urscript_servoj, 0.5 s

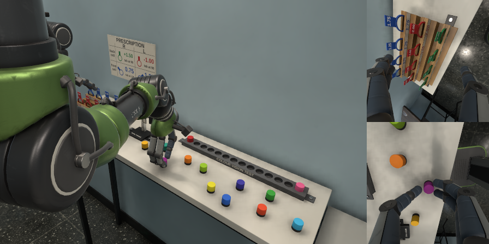R joints -14 -12 97 -13 -49 -159, 430 -149 29, -3 0 -100, -100 2 3, 22, tips 0 -20 145, 12 18 147, -12 18 147. L joints 0 -4 102 0 -109 0, 482 221 99, 48 0 -88, -88 0 -48, 126, tips 0 75 145, 12 -74 147, -12 -74 147. Torso joints 805. Base. Camera -77 -451 472, 79 38 -48, 45 -89 3
servoj([-0.2509, -0.2153, 1.6985, -0.2223, -0.8489, -2.7831]) # right
rq_move(211) # right
set_thumb([0.000, -0.020, 0.145]) # right
set_index([0.012, 0.018, 0.147]) # right
set_middle([-0.012, 0.018, 0.147]) # right
servoj([0.0005, -0.0702, 1.7790, -0.0004, -1.9074, -0.0006]) # left
rq_move(0) # left
set_thumb([0.000, 0.075, 0.145]) # left
set_index([0.012, -0.074, 0.147]) # left
set_middle([-0.012, -0.074, 0.147]) # left
set_torso([0.805])
set_base([0.000, 0.000, 0.0000])

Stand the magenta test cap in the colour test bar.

servoj([-0.2508, -0.2148, 1.6903, -0.2238, -0.8398, -2.7804]) # right
rq_move(255) # right
set_thumb([0.000, -0.015, 0.145]) # right
set_index([0.012, 0.011, 0.147]) # right
set_middle([-0.012, 0.011, 0.147]) # right
set_base([0.000, 0.000, -0.0003])
